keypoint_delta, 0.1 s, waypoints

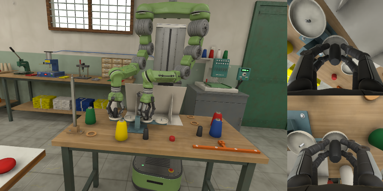R -161 375 929, 0 100 1, -100 0 2, 26, tips 18 -21 147, 18 21 147, -18 21 146, -18 -21 147. L 39 370 917, 0 100 0, 71 0 71, 26, tips 18 21 147, 18 -21 147, -18 -21 147, -18 21 147. Base. Camera 452, 1 25 97, 100 -6 0

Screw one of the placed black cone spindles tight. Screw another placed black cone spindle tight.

R500501499489499501510499501t500506500i500496500m500496500r500504500 L500501500494499493507499507t500496500i500504500m500504500r500496500 B500500500
